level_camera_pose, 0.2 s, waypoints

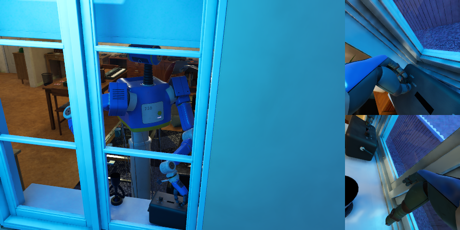R -387 982 1212, 0 100 0, 49 0 -87, 96, tips 15 -12 123, 21 106 124, 4 106 125. L 84 1033 1147, 0 100 0, -85 0 53, 18, tips 16 -28 124, 21 -61 126, 4 -60 126. Camera 1202, 1 39 92, 100 -4 0
R403746553500600500549500413096t500500500i500500500m500500500 L521758537500600500415500553018t500500500i500500500m500500500

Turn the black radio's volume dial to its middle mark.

L521758537500600500415500553009t500491499i500504500m500503499
